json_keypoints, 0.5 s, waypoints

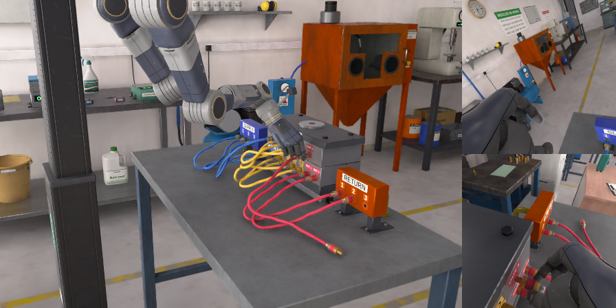R 583 -70 993, 48 9 -87, -6 -99 -14, 5, tips 16 33 124, 16 60 126, 7 45 63, -10 43 56, -22 42 51. L 448 472 1242, 42 1 -91, -72 -61 -34, 19, tips 15 -23 124, 15 -71 126, 7 -44 74, -10 -41 66, -22 -39 59. Base. Camera -255 -1199 1445, 44 84 -31, 89 -46 0
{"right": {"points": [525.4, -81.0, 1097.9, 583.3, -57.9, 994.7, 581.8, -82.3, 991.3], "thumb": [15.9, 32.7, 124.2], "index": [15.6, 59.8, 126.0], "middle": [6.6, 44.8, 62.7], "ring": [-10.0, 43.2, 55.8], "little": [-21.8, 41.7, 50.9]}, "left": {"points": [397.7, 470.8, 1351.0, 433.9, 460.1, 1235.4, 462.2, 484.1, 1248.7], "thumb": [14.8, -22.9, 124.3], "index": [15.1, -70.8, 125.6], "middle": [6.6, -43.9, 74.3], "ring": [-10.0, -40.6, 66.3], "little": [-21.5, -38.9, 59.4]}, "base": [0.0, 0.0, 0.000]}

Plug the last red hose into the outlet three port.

{"right": {"points": [537.6, -71.5, 1101.8, 595.8, -56.0, 997.5, 592.8, -75.5, 994.8], "thumb": [21.1, 63.8, 110.1], "index": [22.0, 28.3, 110.5], "middle": [6.6, 44.6, 62.9], "ring": [-10.1, 43.5, 55.6], "little": [-21.2, 41.0, 51.2]}, "left": {"points": [398.5, 469.6, 1351.4, 433.5, 459.1, 1235.3, 462.6, 483.8, 1248.9], "thumb": [14.7, -23.0, 124.3], "index": [15.3, -70.8, 125.8], "middle": [6.6, -44.0, 74.5], "ring": [-10.0, -40.6, 66.5], "little": [-21.6, -38.9, 59.7]}, "base": [0.1, 0.0, 0.001]}
